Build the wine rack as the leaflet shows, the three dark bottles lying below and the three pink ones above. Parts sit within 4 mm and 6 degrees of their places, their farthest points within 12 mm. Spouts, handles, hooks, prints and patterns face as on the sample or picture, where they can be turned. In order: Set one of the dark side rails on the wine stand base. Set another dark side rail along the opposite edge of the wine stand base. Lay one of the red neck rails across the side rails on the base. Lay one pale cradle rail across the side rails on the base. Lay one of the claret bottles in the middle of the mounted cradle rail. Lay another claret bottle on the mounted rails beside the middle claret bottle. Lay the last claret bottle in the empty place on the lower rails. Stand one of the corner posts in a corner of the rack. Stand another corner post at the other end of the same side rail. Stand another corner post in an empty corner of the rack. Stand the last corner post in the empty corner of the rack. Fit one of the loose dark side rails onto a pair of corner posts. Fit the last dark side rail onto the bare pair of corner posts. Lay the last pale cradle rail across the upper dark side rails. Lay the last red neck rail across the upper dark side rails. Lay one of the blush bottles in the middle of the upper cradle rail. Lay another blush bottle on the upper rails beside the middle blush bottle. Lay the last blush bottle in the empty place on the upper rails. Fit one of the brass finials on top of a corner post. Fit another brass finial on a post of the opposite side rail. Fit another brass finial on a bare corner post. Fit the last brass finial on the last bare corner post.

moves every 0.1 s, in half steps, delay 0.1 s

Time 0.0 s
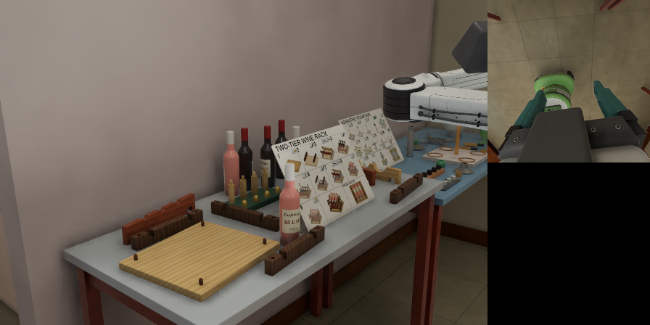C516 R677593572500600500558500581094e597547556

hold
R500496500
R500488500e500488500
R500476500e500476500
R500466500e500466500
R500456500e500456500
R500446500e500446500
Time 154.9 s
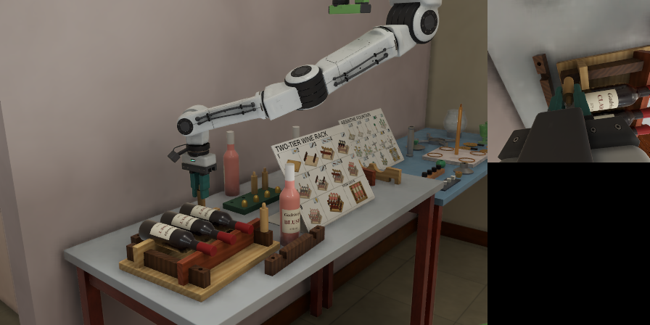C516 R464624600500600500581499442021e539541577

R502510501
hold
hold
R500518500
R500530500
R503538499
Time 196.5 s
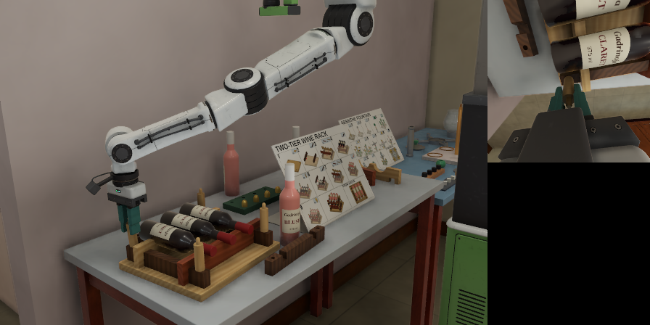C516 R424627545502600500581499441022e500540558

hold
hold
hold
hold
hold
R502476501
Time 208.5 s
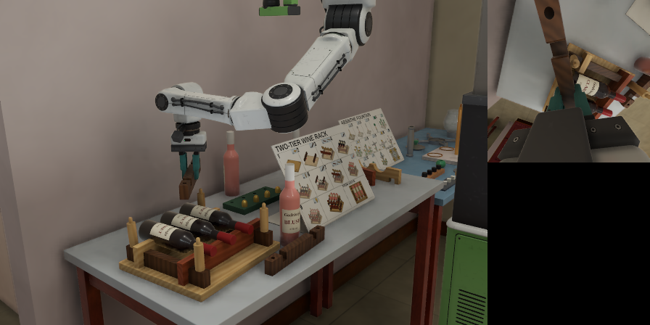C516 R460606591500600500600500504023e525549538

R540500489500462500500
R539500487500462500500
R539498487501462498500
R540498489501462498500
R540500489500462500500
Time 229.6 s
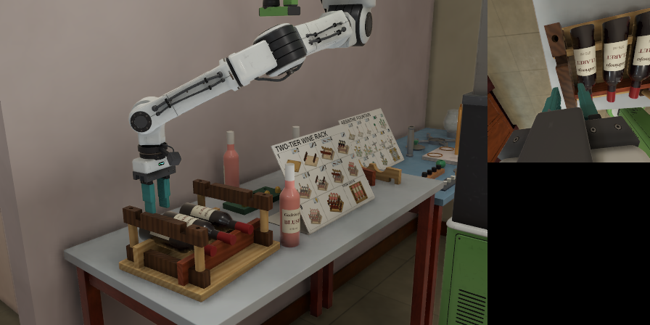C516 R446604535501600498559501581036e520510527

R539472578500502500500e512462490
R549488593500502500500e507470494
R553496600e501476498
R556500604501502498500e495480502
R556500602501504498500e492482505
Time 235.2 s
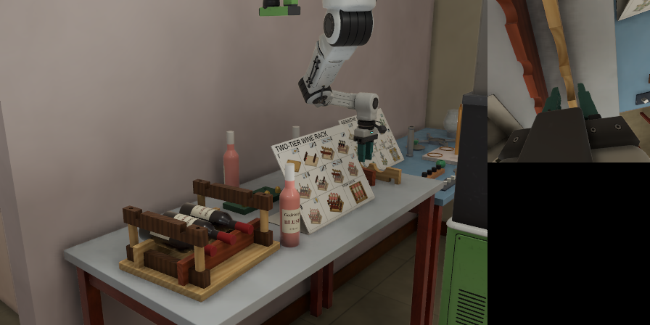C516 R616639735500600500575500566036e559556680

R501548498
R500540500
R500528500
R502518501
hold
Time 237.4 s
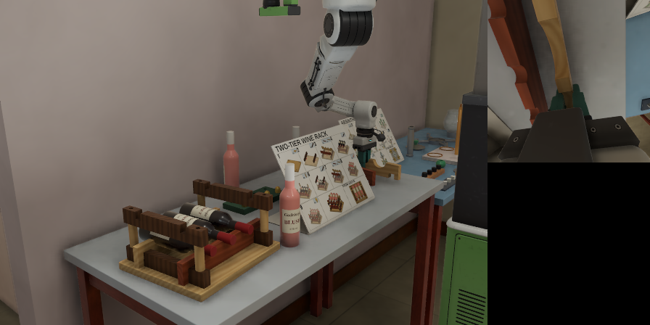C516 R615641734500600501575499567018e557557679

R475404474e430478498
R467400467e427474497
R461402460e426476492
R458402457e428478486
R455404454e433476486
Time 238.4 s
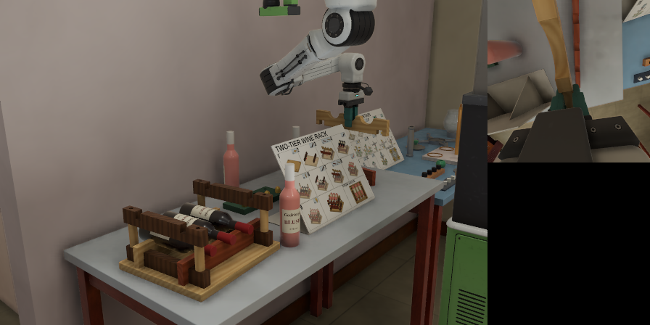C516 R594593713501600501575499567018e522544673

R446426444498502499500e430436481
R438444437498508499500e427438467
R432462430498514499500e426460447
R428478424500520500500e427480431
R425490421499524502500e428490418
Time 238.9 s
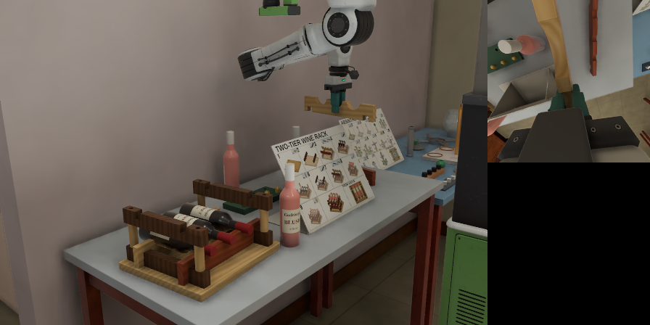C516 R578580696501600501580499560018e503532662

R421496420499528502500e430490406
R421498420498530499500e432488394
R421498418498530499500e436486385
R421498418498532499500e443482377
R421498418499532502500e449474371
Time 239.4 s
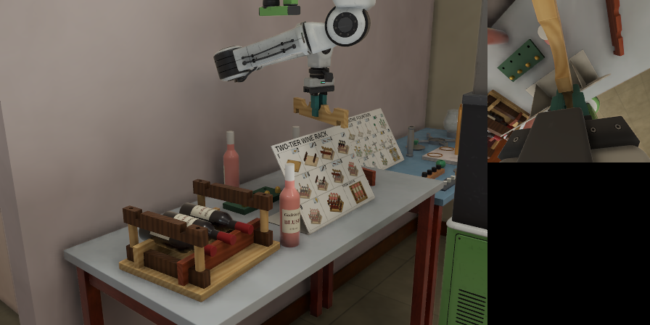C516 R559580677501600500592499539018e489530640

R421498418499530502500e459470361
R421498420500530500500e473466352
R421498420498530499500e483462343
R421498420500530500500e499454340
R421498420499532502500
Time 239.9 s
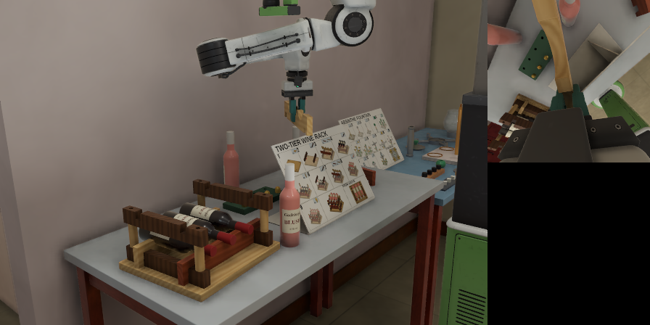C516 R537580654501600500600499509018e480520594

R421498420499532502500e534476338
R423498419500532500500e556498335
R423498419500530500500e571506347
R421500420499530502500e577500366
R421506420499530502500e576480385
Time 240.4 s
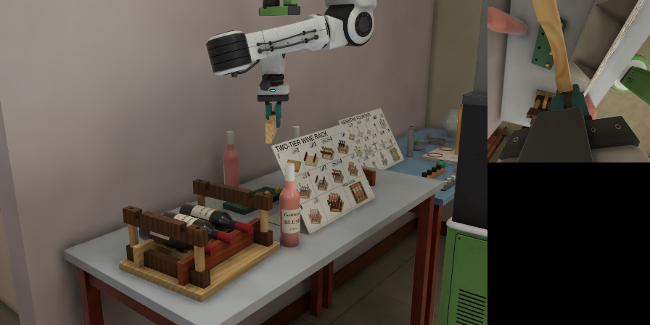C516 R516580633500600500598500481018e494517554

R423512420500530500500
R425518421500532500500
R424524423499532502500
R425528421499530502500
R425530421499526502500
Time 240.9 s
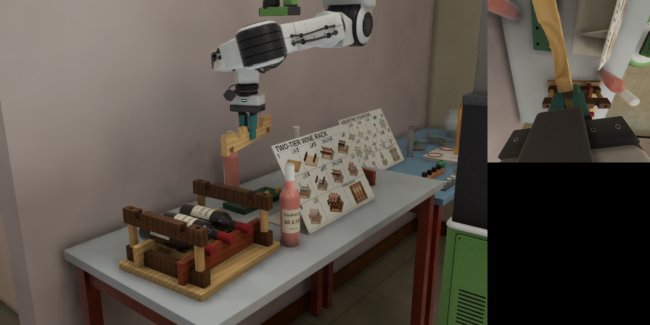C516 R498585615500600500590500457018e509512536

R424530423500522500500
R424530423499520502500e531494479
R424530423499514502500e526496482
R424530423e519504488
R426532424500502500500
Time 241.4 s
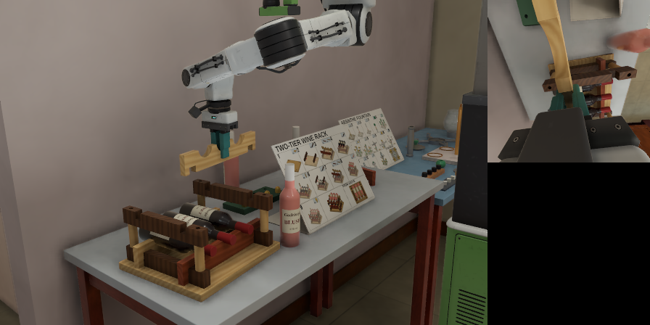C516 R476594592500600500582500442018e520511527

R426532424
R428530424
R429530427
R438528437e491512507
R448522449e488508509
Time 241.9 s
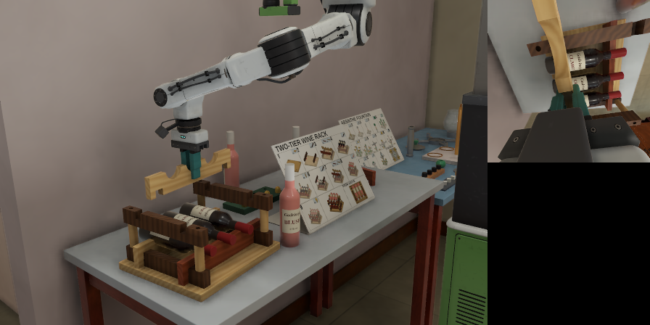C516 R458603573501600500581500442018e521516527

R464514465
R478510479
R489504490
R497500497
hold
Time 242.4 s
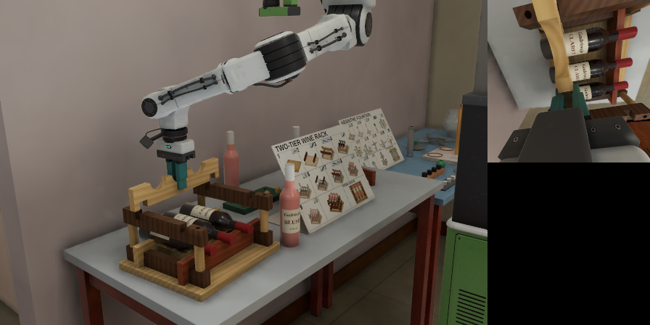C516 R453605567500600500581500442018e519518529

hold
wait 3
R499500502
R497504501497502501500
R497508501
R500512500
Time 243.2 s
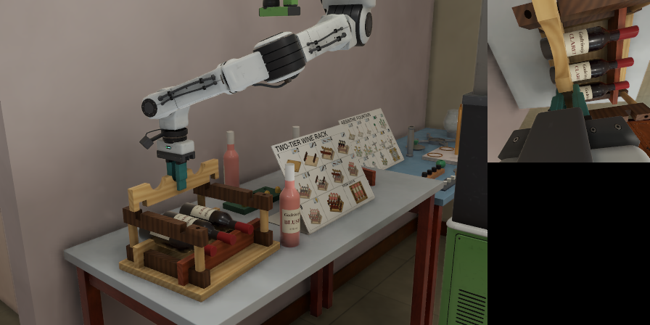C516 R452606568500600499581500441018e519518529

R500518500
R500520500
R500524500
R500530500
R502528501499500502500
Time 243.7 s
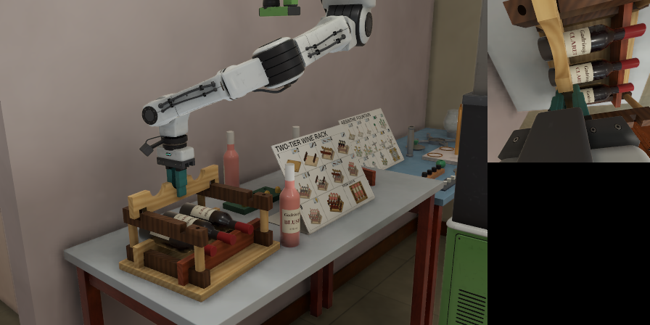C516 R452612568500600499581500441018e518522530

R502520501
hold
hold
hold
hold
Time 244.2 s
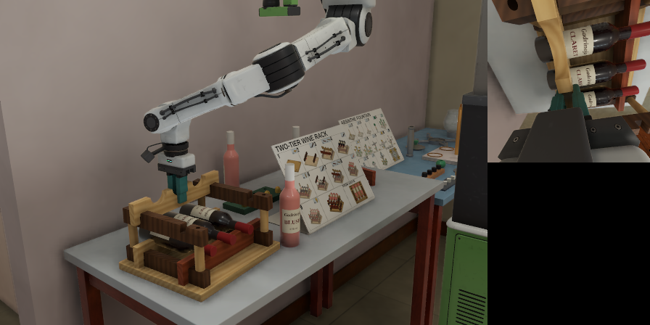C516 R452615568499600499581500441018e519524531

R502514501
R502528501
R504534501
R504530501
R502528501
hold
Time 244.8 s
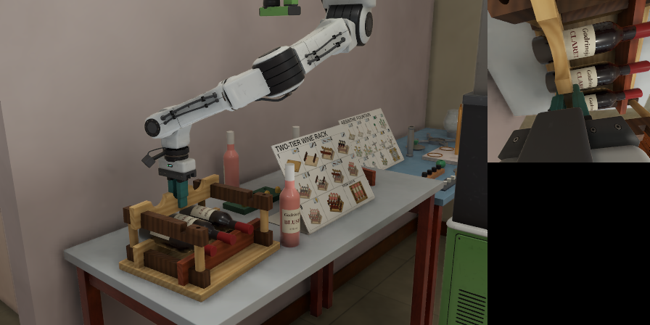C516 R452619568499600499581500441018e518526532

R504522500
hold
R504512500
R502504501e498492499
R502502501e497496501
R502500501e497498501
hold
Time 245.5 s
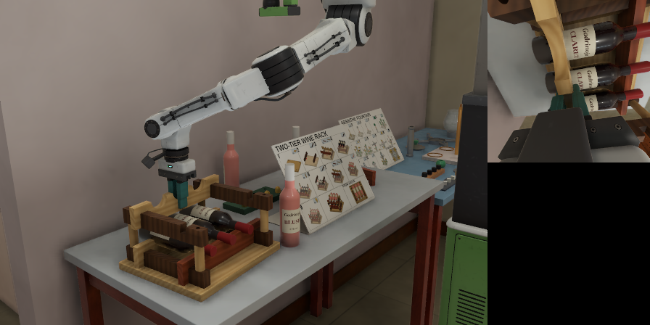C516 R452619568499600499581500441018e518526532

hold
hold
R500502500500500500512
R500500500
hold
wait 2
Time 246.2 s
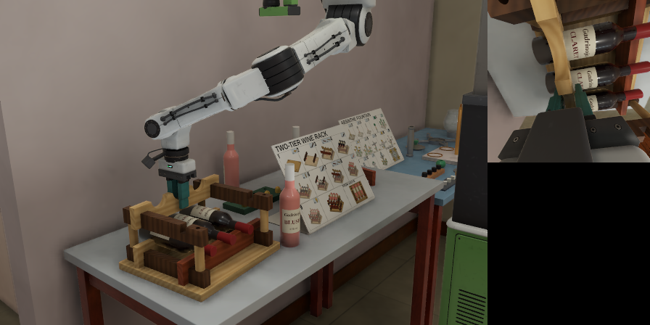C516 R452619568500600499581500441030e518526532

hold
hold
R500488500500500500505
R501474503
R504456506500502500500
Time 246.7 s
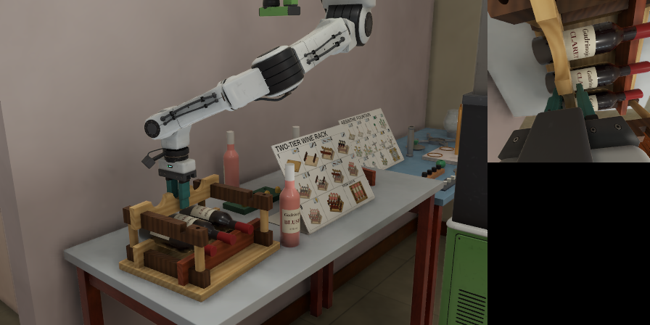C516 R452617568500600499581500441030e518524531

R510440512500504500500
R521432525500508500500
R533434538501512498500e507454486
R550448557503518497500e503460491
R561464571503524497500
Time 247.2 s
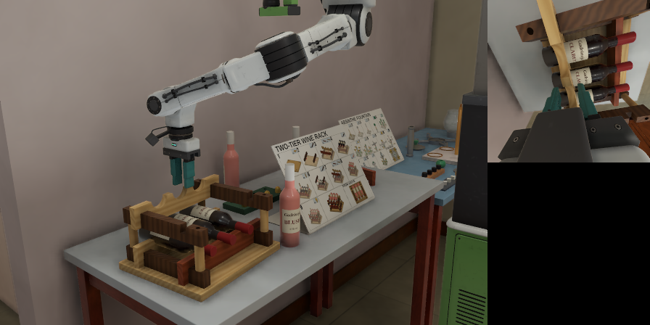C516 R458602574500600500577500436035e520514528

R568482581503526497500
R572492584504528495500
R575498587504528495500
R576498588504528495500e473502520
R576500588502528494500
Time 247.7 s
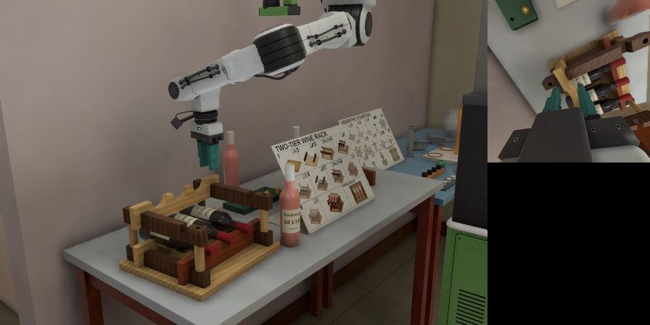C516 R476599596503600502559500419035e517514530

R576500588502528494500
R575500587502528494500
R575498587502528494500
R575498587503528497500
R577500586501528496500
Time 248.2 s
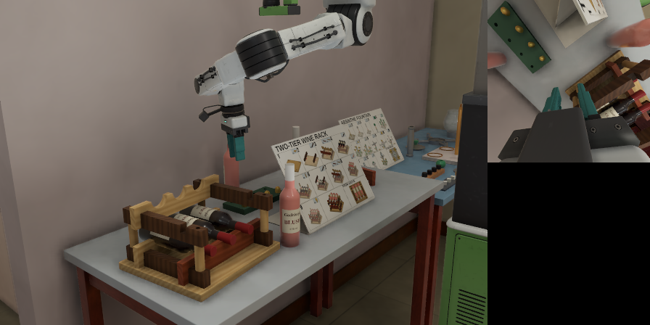C516 R496598619508600502537499407035e505518541

R577500586502528494500e440522576
R575500587502528494500
R575498585502528494500
R575498585502528494500
R575500585500528496500
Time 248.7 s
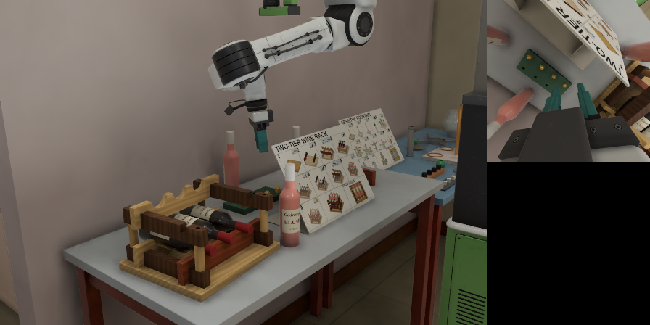C516 R515598641512599501512500401035e490525564

R575500585500528496500
R575500587500530496500
R575498585500528494500
R575498585500528494500
R575500585500528496500
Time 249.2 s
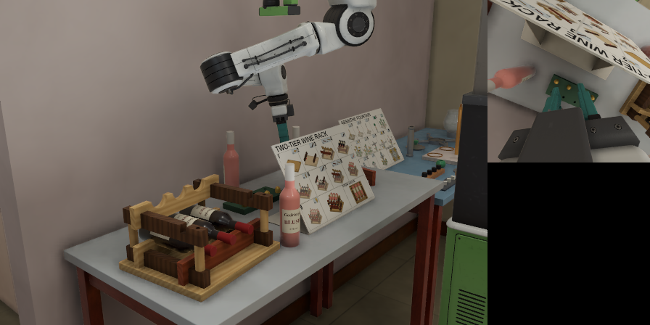C516 R533598661516599497488499401035e483532591

R575500585501528496500
R575500585500528496500e516512631
R573502584500528496500e525508629
R573508584500528496500e537510625
R574514583500528496500e547514615
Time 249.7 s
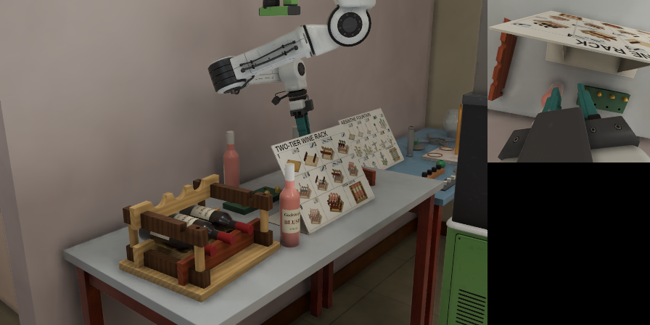C516 R552599683519598492464499407035e487537626

R572520582500528496500e554514609
R569530579500526496500e560516599
R566540575500524496500e565518590
R563550572499524497500e572518584
R562558570499524497500e577522575
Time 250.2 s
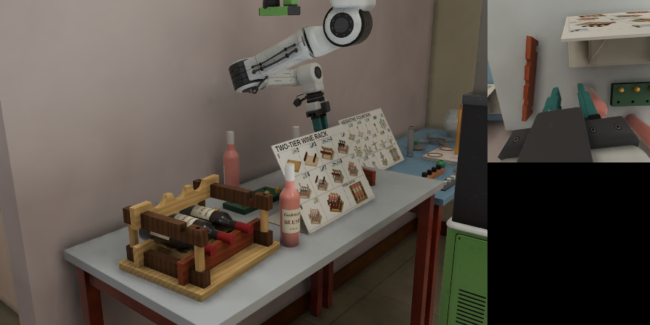C516 R572607706520597485440499420035e505542659

R558566568499522497500e581524568
R556570567499520497500e586524561
R553572564499520497500e592522557
R551570564501520498500e598518553
R546562555501518498500
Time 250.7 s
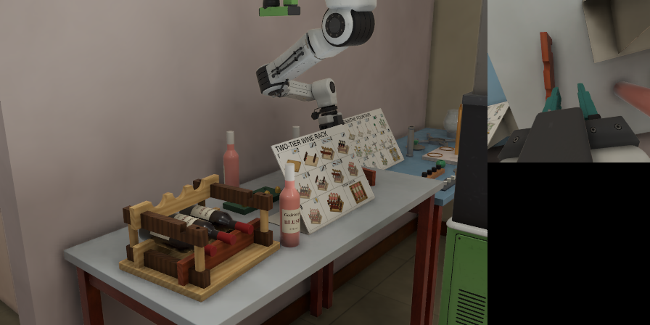C516 R586622722519596479427499432035e524546673

R537550545501516498500
R524536532501510498500
R513522522500506500500
R507510511
hold
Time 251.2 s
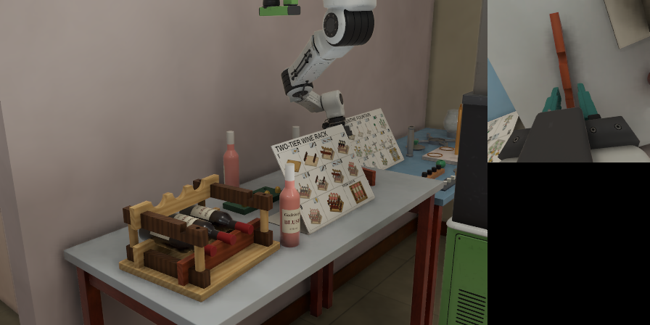C516 R595634732517595475419499442035e545549681

hold
hold
hold
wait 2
R497510501
R497520503503502499500
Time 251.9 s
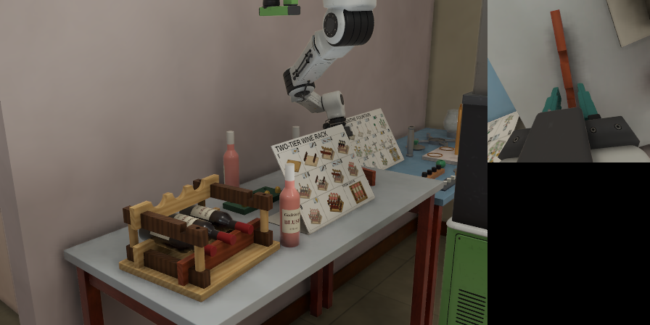C516 R595635733517595476419500441035e545549681

R499532502
R499538502
R500532500
R500518500
R500508500
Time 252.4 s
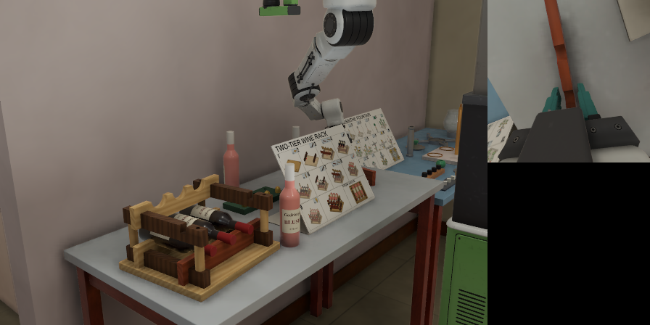C516 R595643733517596476418501442035e549553681

hold
hold
hold
R500500500500500500465
hold
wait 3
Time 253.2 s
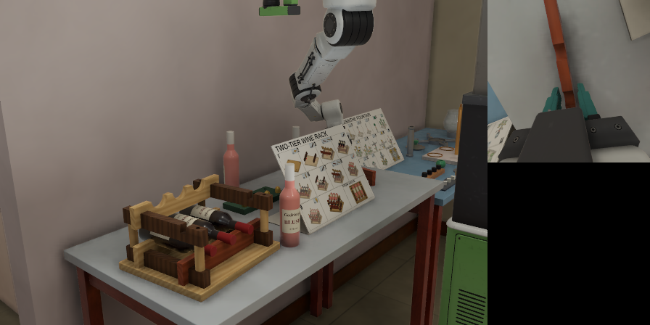C516 R595643733517596476418501442025e550553681

hold
hold
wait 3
R498488499500498500500
R497474497500496500500
R491452495500490500500
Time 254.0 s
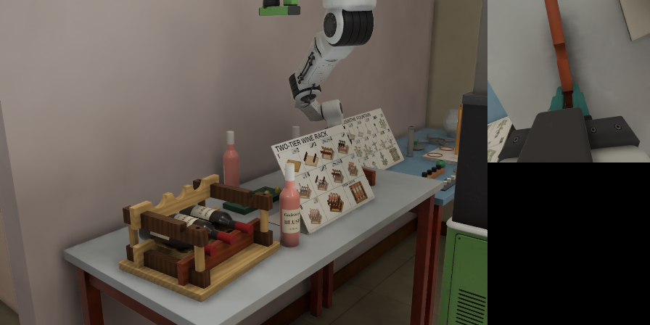C516 R595642733518596477419501441018e547552680

R484434490500486500500e436476494
R478414485500480500500e421468488
R475400480498474499500e417466482
R471394474498472499500e416466473
R469394469498472499500e417466470
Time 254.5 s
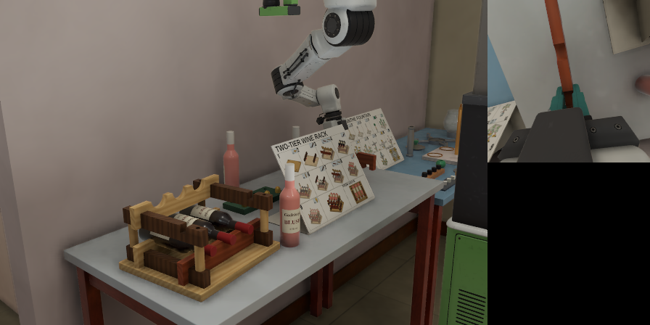C516 R590622730521596480430501428018e528545676

R466396464498472499500e421466465
R466398460498472499500e426468462
R465398457498472499500e432466460
R463402455498472499500e435466457
R463404450500474500500
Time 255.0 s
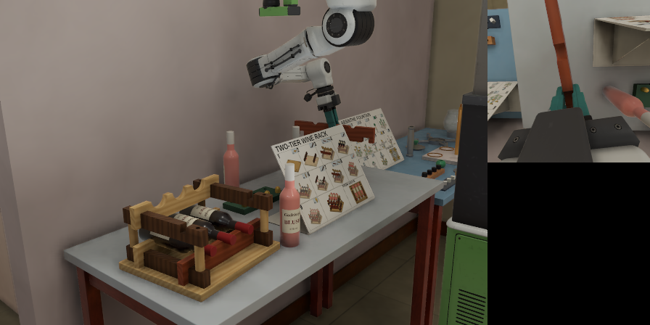C516 R581596720525596486451500413018e508536666

R462408446500474500500
R458418440498474499500
R456434435498472499500e444482433
R452452427498472499500e442486419
R447468419498470499500e445494405
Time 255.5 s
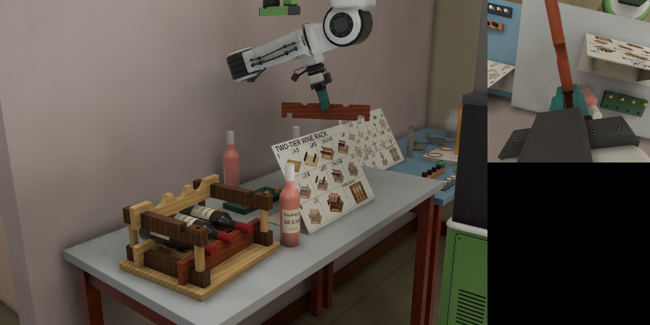C516 R570576704528596493474501404018e493531649

R443484411498470499500e450506388
R443492407500470500500e458512376
R443498407500470500500e465512368
R443498405498470499500e474508361
R444498403498472499500e485506354
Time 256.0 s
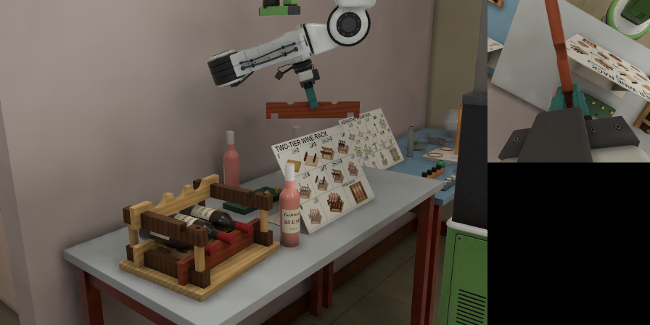C516 R555573681529596501501501400018e483533617

R444498403498474499500e498504348
R444500403500476500500e511502342
R444498403500476500500e525496339
R444498403500476500500e542492334
R444498403498478499500
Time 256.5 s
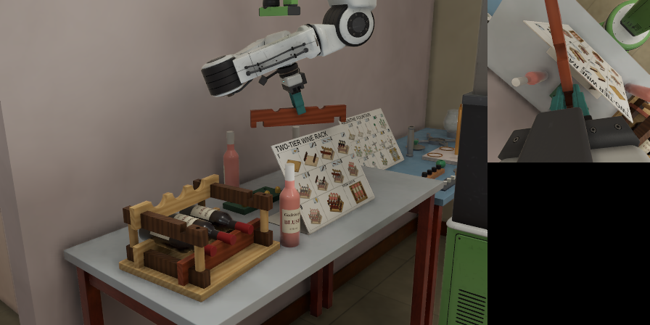C516 R541573655528596508524501403018e488533575

R445498401498478499500
R445498401498478499500
R447500402500478500500
R447500402499480502500
R447498400499480502500
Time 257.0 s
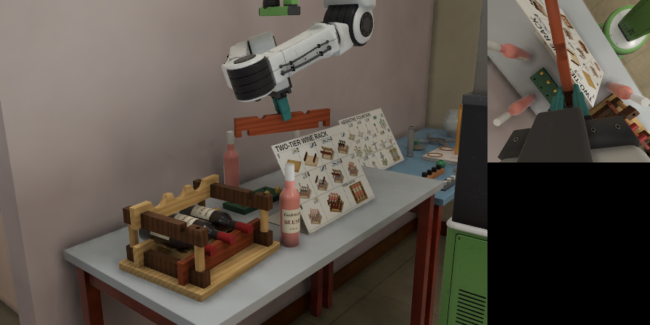C516 R527573630527595513542500409018e512529538

R447498400498480499500e611472413
R447500400498480499500e607474429
R447504402500482500500e599480445
R449512402499482502500e592488457
R450518403499482502500e579490471
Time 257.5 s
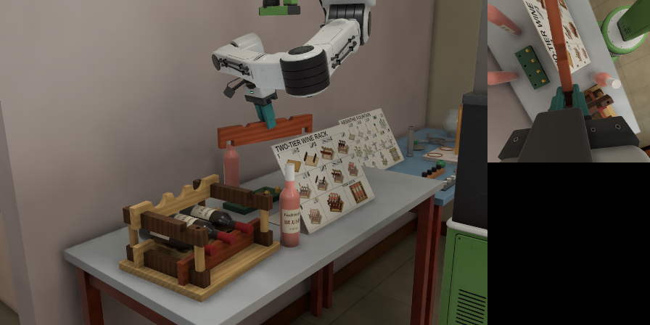C516 R513574604524595517557500418018e540524520

R452528406500482500500
R452536406500484500500
R451540407498484499500
R451542407497484501500
R453542408499484502500e527506497
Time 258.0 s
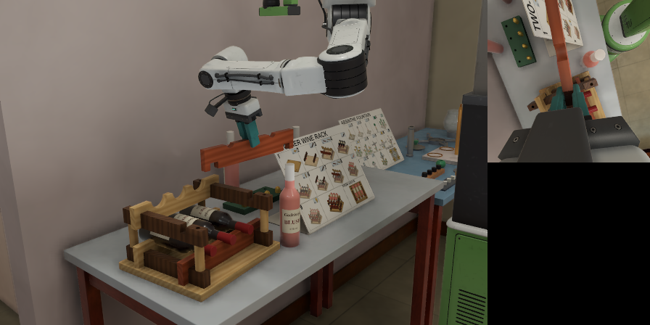C516 R500583579522595520569500428018e554526516

R453542406499484502500e518504498
R453542408498484499500e506506500
R455542413498486499500e497510503
R460538424499488502500e494510504
R468532437499490502500
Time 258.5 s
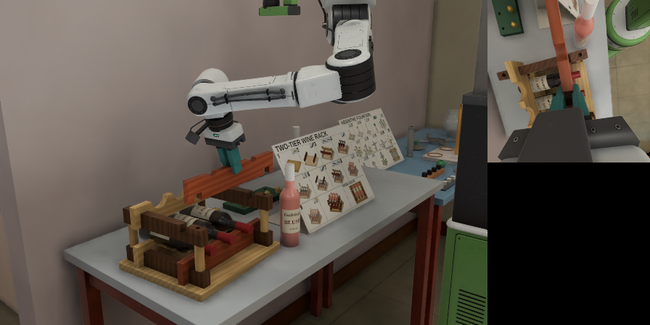C516 R489594555519595523578499438018e556528517

R477522458
R484512473500496500500
R491504488
R497500497
hold
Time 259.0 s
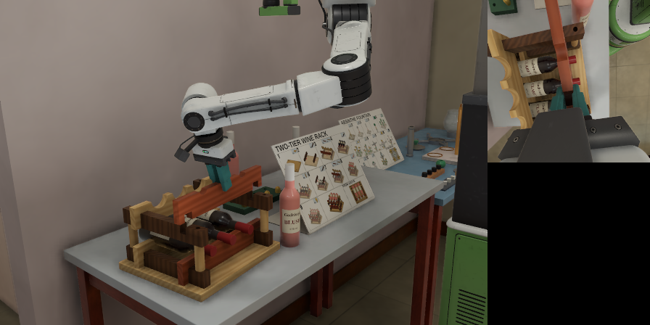C516 R484599546518595524581500441018e554530517

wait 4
R501498503
hold
hold
hold
R500502500
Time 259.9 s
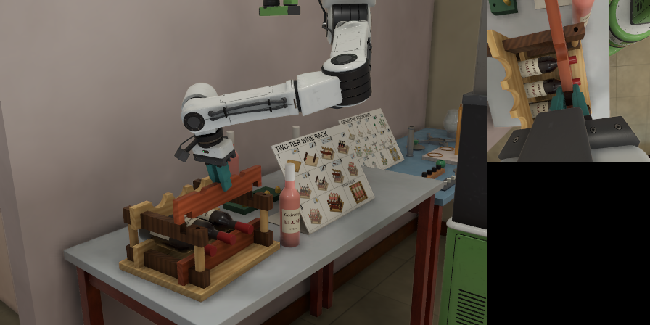C516 R484599547518595524581500441018e554530518

R500506500497498501500
R502512501
R502514501
R500518500
R500520500
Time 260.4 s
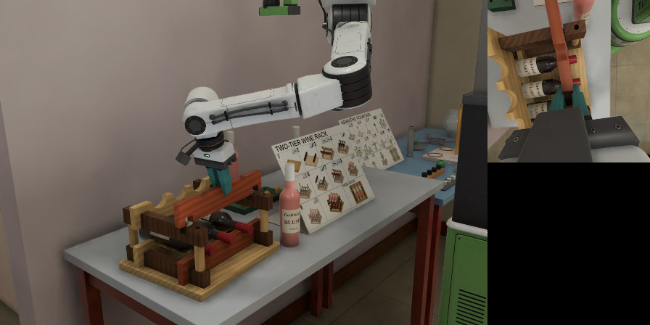C516 R484602547517596523581500442018e554532518

R502524501
R503528499
R503524499
R501516498
R500510500
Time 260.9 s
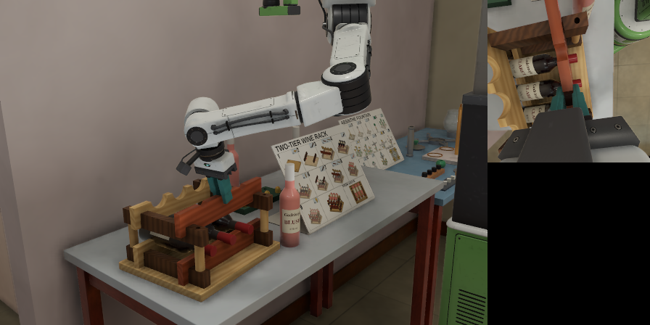C516 R484608547517596523581500442018e554534519

hold
R502500501500500500500
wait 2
R502512501
R502526501e497508503
R504534501e494510504
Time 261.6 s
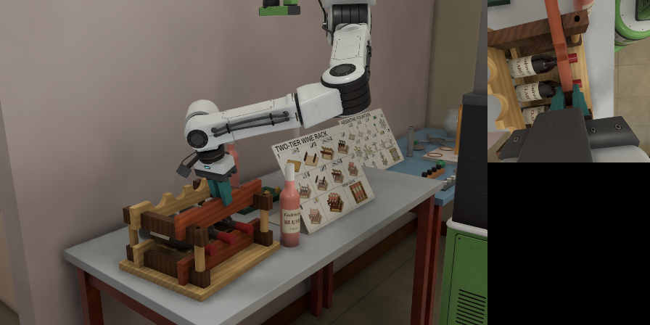C516 R484609547517596523581500442018e554535519

R504528500
R502526501
hold
R503520499
R505514498
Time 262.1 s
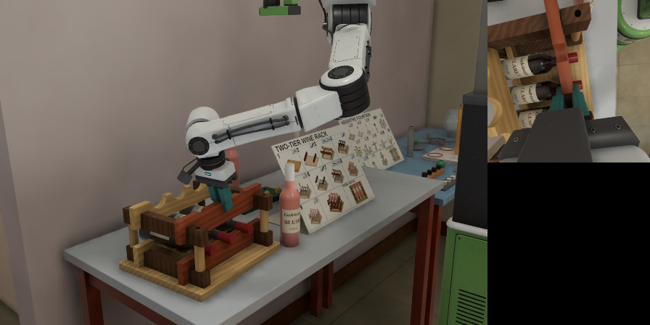C516 R485613547517596523581500442018e554536520

R503504497
R503496499
R501494498
hold
R500494500
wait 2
R500500500498500499512
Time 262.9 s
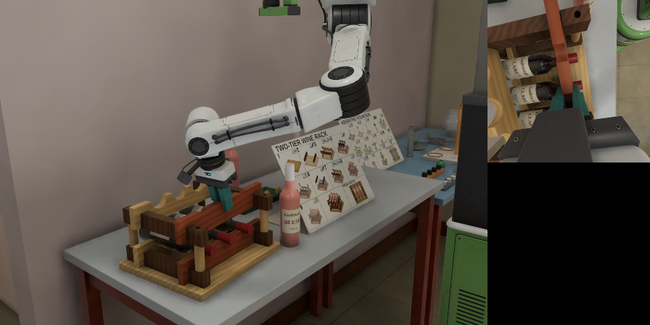C516 R485613547517596524581500441018e554537520

R498502499
R498502499499500502500
hold
hold
R502500501
